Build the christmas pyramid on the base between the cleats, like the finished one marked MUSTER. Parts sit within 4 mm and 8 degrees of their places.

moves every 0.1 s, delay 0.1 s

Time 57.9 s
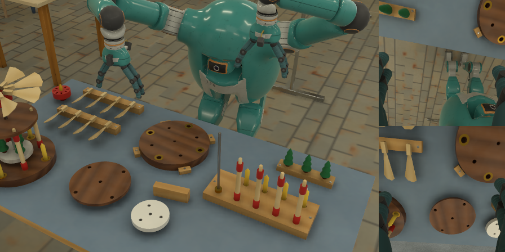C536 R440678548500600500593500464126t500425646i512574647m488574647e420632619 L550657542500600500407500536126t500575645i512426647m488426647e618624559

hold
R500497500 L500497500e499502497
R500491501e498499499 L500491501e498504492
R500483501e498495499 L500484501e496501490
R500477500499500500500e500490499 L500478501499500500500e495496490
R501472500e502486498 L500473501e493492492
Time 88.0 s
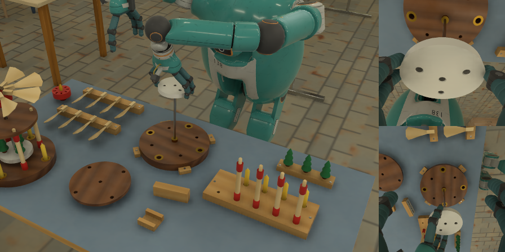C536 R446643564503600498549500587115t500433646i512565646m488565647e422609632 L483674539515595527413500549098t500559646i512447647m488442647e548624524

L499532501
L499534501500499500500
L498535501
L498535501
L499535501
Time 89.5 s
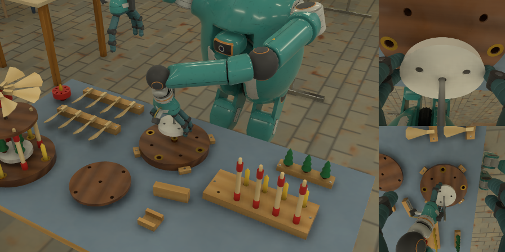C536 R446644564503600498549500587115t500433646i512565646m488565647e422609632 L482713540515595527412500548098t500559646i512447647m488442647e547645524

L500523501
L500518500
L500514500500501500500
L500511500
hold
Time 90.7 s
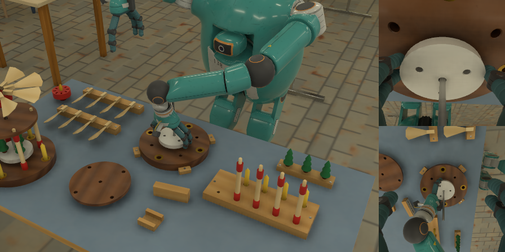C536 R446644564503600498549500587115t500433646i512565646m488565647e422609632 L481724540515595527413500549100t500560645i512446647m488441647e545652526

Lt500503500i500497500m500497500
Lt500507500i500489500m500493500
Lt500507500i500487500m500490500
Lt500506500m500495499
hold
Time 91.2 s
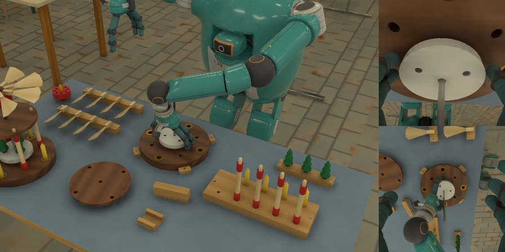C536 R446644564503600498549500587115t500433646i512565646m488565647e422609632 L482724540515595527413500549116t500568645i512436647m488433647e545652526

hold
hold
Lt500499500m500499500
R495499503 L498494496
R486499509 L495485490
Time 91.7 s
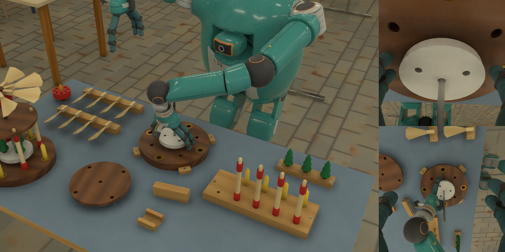C536 R446644564503600498549500587115t500433646i512565646m488565647e422609632 L481724540515595527413500549122t500571645i512431647m488432646e545652526

R475498515 L497477485500497500500
R467498520 L506474483499493499500
R466497520 L521476483497488499500t500491501i500508500m500509501
R470498518 L538482487496482499500t500488501i500512500m500513501e546480471
R476498514 L548487489496478499500t500489500i500511500m500512500
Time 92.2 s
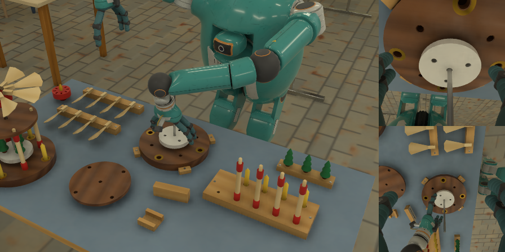C536 R432642572503600498549500587115t500433646i512565646m488565647e419611642 L484713533513596526408502539118t500568645i512433647m488432646e550645522

R482498510 L551487490496477498500t500493500i500511500m500511500
R489499506 L550487490496477498500t500496500i500511500m500511500
L550488490496478498500t500496500i500511500m500511500
L550488491496478498500t500495500i500511500m500511500
L550488491496477498500t500492500i500511500m500511500
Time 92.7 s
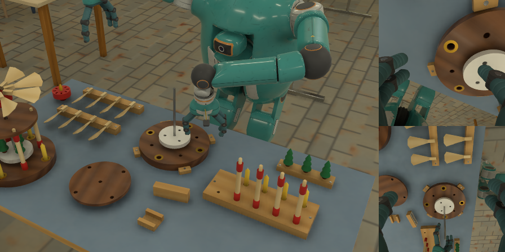C536 R424642577503600498549500587115t500433646i512565646m488565647e418612648 L511705527504598521400505497087t500555646i512451647m488451647e582635510

L549488490496477498500t500491500i500511500m500512500
L549487490496478498500t500491500i500512500m500512500
L549488491496478498500t500491500i500512500m500512500e551481512
L550490491496477497500t500492500i500512500m500511500
L550493490496477497500t500490500i500506500m500506500
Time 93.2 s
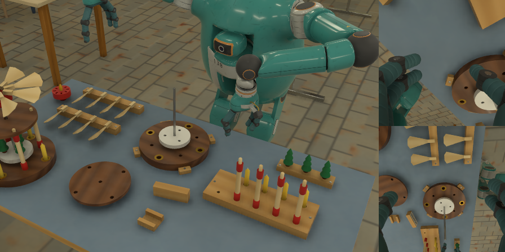C536 R424642577503600498549500587115t500433646i512565646m488565647e418611648 L538699521499599514411505455059t500544646i512467647m488468647e612626513

L551499490496477496500t500489500i500505500m500505500
L550503490497477496500t500488500
L549507490498478496500t500497499i500504499m500504499
L542513491498482496500t500491497i500508498m500508498
L530521494498487497500t500496499i500502499m500502499
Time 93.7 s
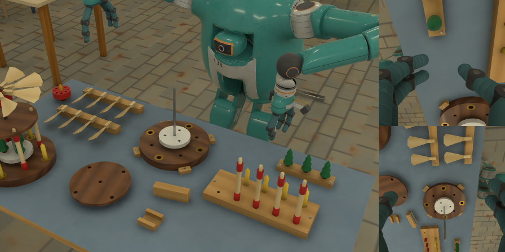C536 R424642577503600498549500587115t500433646i512565646m488565647e418611648 L566699516500600507439506421036t500529646i512476647m488476647e637621524

R499500500 L517523497499492498500t500490498i500505499m500505499
L507520498500496499500t500500501i500496501m500496501
L501514499t500501501
hold
L500501500
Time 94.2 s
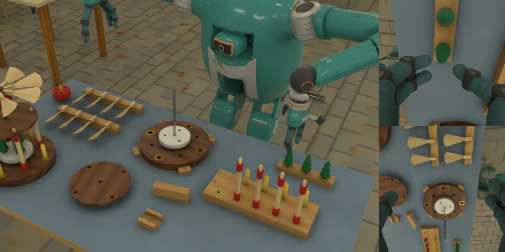C536 R424642577503600498549500587115t500433646i512565646m488565647e418611648 L575709514503600506451506413028t500524645i512478646m488478646e641623527

hold
hold
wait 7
L499510500
L499521500
L499527500
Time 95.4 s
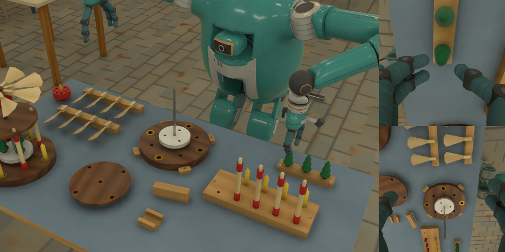C536 R424642577503600498549500587115t500433646i512565646m488565647e418611648 L575712514503600505451506413031t500525645i512476647m488476647e641624526

L499526500e491507492
L500522500e492506494
L500515500
L500507500
hold
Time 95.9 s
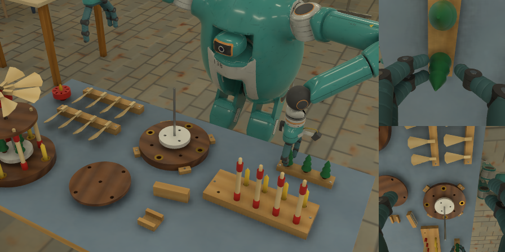C536 R424642577503600498549500587115t500433646i512565646m488565647e418612647 L575723514503600505451506413031t500525645i512476647m488476647e637628523

hold
Lt500496500i500504500m500504500
Li500505500m500505500
Lt500496500i500505500
Lt500496500i500505500m500505500
Lt500496500i500505500m500505500
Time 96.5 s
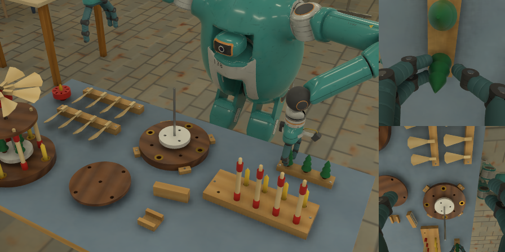C536 R424642577503600498549500587115t500433646i512565646m488565647e418612647 L575724514503600505451506413023t500521645i512481647m488481647e637629523

Lt500496500
Lt500495499i500505499m500504499
Lt500488495i500510496m500508496
Lt500486494i500512495m500510496
Lt500489495i500510496m500508497
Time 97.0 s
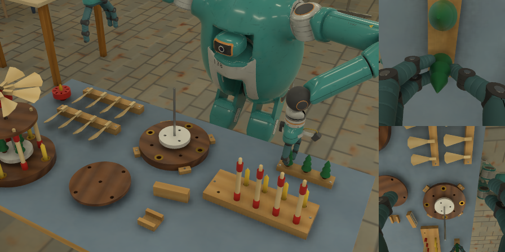C536 R424642577503600498549500587115t500433646i512565646m488565647e418612647 L575724514503600505451506413014t500516645i512484647m488486646e637629523

Lt500489496i500511496m500509497
L500500499
hold
L500498499m500508497
L499489500t500490496
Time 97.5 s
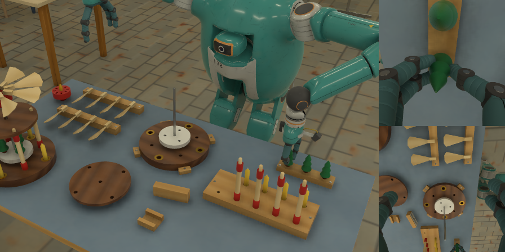C536 R424642577503600498549500587115t500433646i512565646m488565647e418612647 L575724514503600506451506413013t500516645i512484647m488486646e637629523

L495479501500501500500
L481477504500503500500
L467481508501504500500t500491497i500510497m500507498
L457482511501505501500
L454483511501505501500
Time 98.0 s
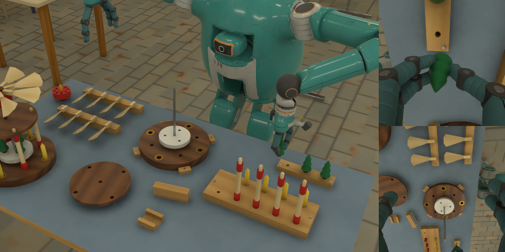C536 R424642577503600498549500587115t500433646i512565646m488565647e418612647 L565714516503600506447507415013t500516645i512484647m488486646e633627521

L453482511501505501500t500492497m500506498e459500483
L452482512501506501500i500509497m500505498e458497485
L453483512501506501500t500493497i500508497e458497488
L454483511501505501500m500504499
L453482511501505501500t500494498i500507497
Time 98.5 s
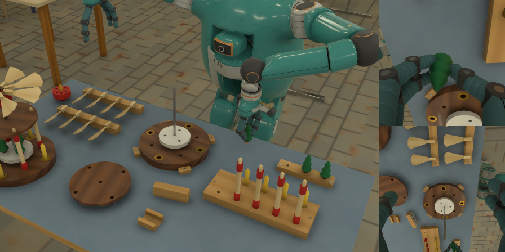C536 R424642577503600498549500587115t500433646i512565646m488565647e418611648 L538704523502600508438507422014t500516645i512484647m488486646e612627512

L453483512501506501500
L452483512501506502500
L453485512501506502500
L452491511501505501500
L451497512501505501500e451501507
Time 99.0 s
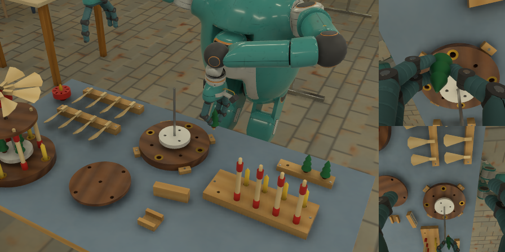C536 R424642577503600498549500587115t500433646i512565646m488565647e418611648 L512695529501600509430507429014t500516645i512484647m488486646e587626510

L452504512501506501500
L454510511501505501500
L465517508501504501500
L478523505500503501500t500492497i500508497m500505498
L489523503t500493497m500504498
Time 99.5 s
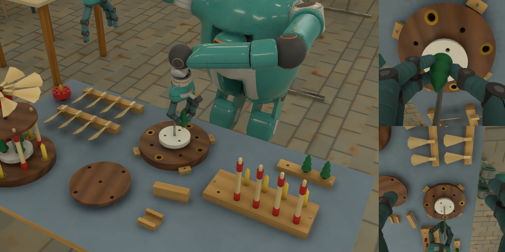C536 R424642577503600498549500587115t500433646i512565646m488565647e418612647 L489700535501599512424508436014t500516645i512484647m488486646e562631516

L496517501i500507498m500503499
L500510500
Li500508497m500504498
Lt500492497m500505498
hold
L500500500i500509496
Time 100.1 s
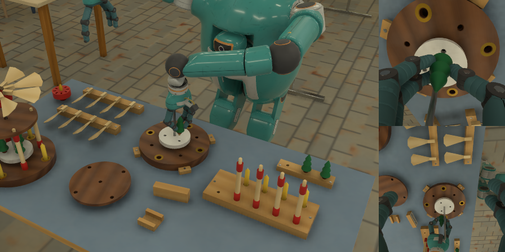C536 R424642577503600498549500587115t500433646i512565646m488565647e418612647 L487707535501599511423508436014t500516645i512484647m488486646e559635517

L500505499501500500500
L500510499
L500512499502500500500t500491497i500510497
L500510499m500506498
L500508500
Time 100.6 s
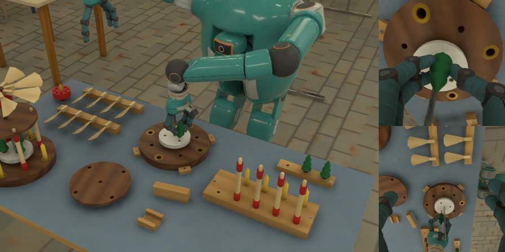C536 R424642577503600498549500587115t500433646i512565646m488565647e418612647 L487711535501599513423509436013t500516645i512484647m488486646e559638517

L500507500i500510496
L499508500
L499509501499500500500t500492497i500509496m500505498
L500506501i500509497m500505499
Lm500504499
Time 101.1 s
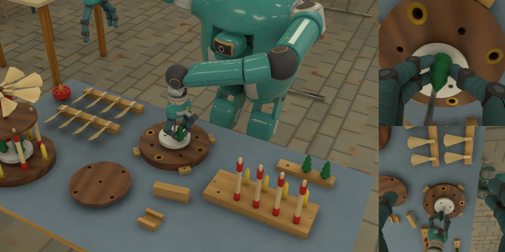C536 R424642577503600498549500587115t500433646i512565646m488565647e418612647 L487715535501599513423509436013t500516645i512484647m488486646e558640517

hold
hold
Lt500496499i500504499m500502500
Lt500499500i500500499m500501500
Lt500502500i500498500m500499500
Lt500503500i500497500m500497500
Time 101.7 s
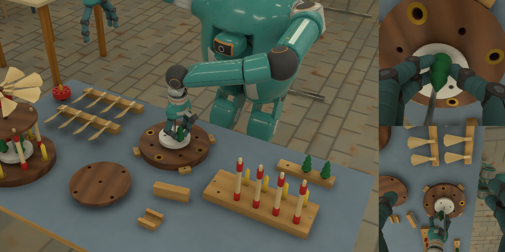C536 R424642577503600498549500587115t500433646i512565646m488565647e418612647 L487715535501599513423508436015t500517645i512483647m488486647e558640517

Lt500504500i500496500m500496500
Lt500507500i500493500m500491500
Li500495500
hold
hold
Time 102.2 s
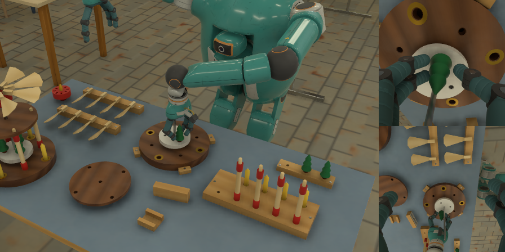C536 R424642577503600498549500587115t500433646i512565646m488565647e418612647 L487715535501599512423508436030t500524645i512477647m488477647e558640517

hold
L500494499
L500482497
L500470496
L500462495
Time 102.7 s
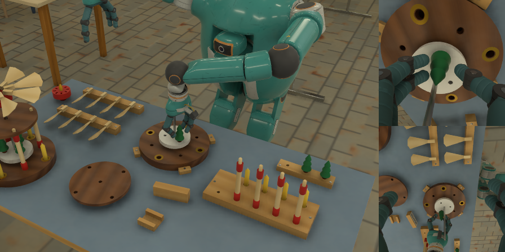C536 R424642577503600498549500587115t500433646i512565646m488565647e418612647 L487710534501599512423508436031t500525645i512476647m488476647e559639517

L511465493499499499500
L529476491499497499500
L542486488499496499500
L548490487499495499500e546486489
L549492487499495499500
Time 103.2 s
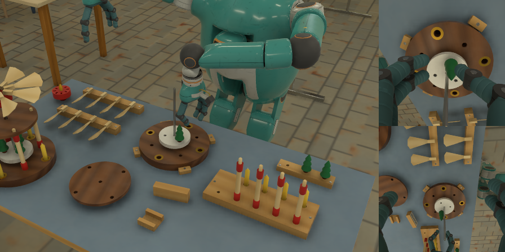C536 R424642577503600498549500587115t500433646i512565646m488565647e418612647 L501696529501599511426508433032t500525645i512476647m488476647e571629513

L549494487499495499500
L548497488500495499500
L549498487500495499500
L549499487499495498500
L549500487499495498500
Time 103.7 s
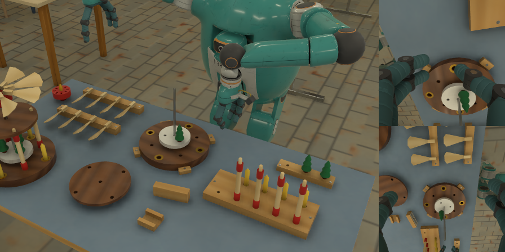C536 R424642577503600498549500587115t500433646i512565646m488565647e418612648 L528693522501600509434507426032t500525645i512476647m488476647e598625511

L549500487499495499500e548492512
L549500487499495499500
L549501487499496499500
L550503487499496498500
L549505487499495498500
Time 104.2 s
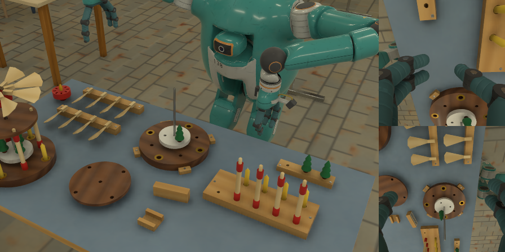C536 R424642577503600498549500587115t500433646i512565646m488565647e418612648 L556694515502600507441507420032t500525645i512476647m488476647e625622518

L548507487499495499500
L548510487499495499500
L547512487499495499500
L540516489499496499500
L528521493499497499500
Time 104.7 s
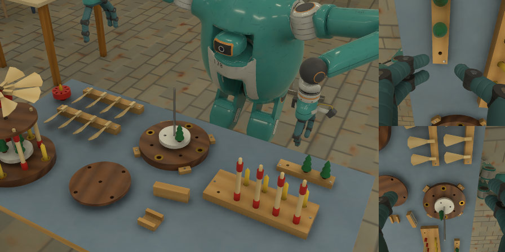C536 R424642577503600498549500587115t500433646i512565646m488565647e418612648 L582699508503600506449506414032t500525645i512476647m488476647e645620531

L517523496500498499500
L507520498
L501514499
L499506500
hold
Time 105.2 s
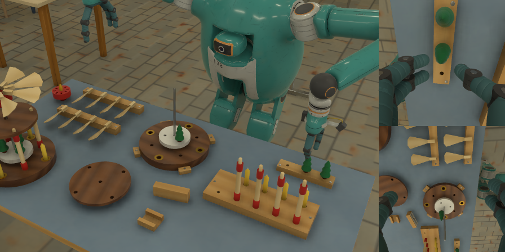C536 R424642577503600498549500587115t500433646i512565646m488565647e418612648 L588709506503600506451507413032t500525645i512476647m488476647e648622533

hold
L500510501
L500521501499500500500
L500527501
L500526500
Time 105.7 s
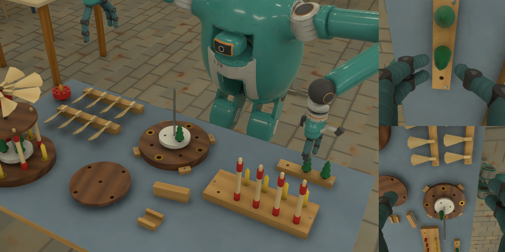C536 R424642577503600498549500587115t500433646i512565646m488565647e418612647 L588715507504600505451506413032t500525645i512476647m488476647e647623532

L500522500e493505493
L500516500
L500507500
hold
L500500500
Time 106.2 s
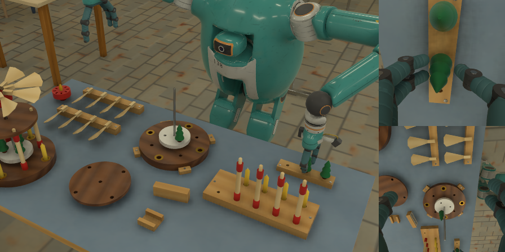C536 R424642577503600498549500587115t500433646i512565646m488565647e418612648 L588723507504600505451506413032t500525645i512476647m488476647e644626529

Lt500496500i500505500m500504500
Li500506500m500505500
Lt500496500m500505500
Lt500496500i500506500m500505500
Lt500496500m500505500
Lt500496500
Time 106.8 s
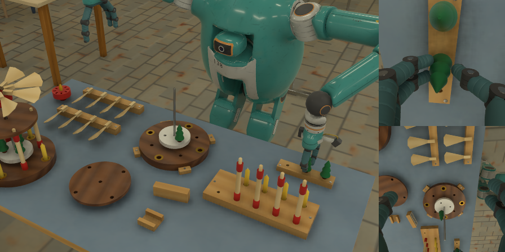C536 R424642577503600498549500587115t500433646i512565646m488565647e418612648 L588723507504600505451506413021t500520645i512482647m488481647e644626529

Li500503499m500502499
Lt500492497i500508497m500506498
Lt500490496i500510496m500508497
hold
Lt500490495i500510496
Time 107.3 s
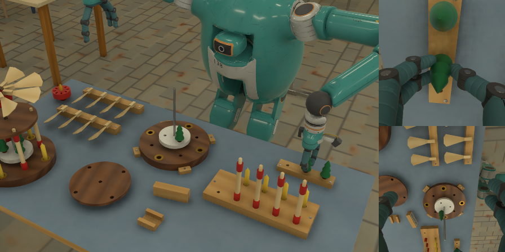C536 R424642577503600498549500587115t500433646i512565646m488565647e418612648 L588723507504600505451506413014t500517645i512485647m488485646e644626529

Lt500490496
Lt500489496i500511496m500508497
Lt500488496i500512496m500509497
Lt500487495m500510496
L499500499i500513495
Lt500488495
Li500512496m500509497
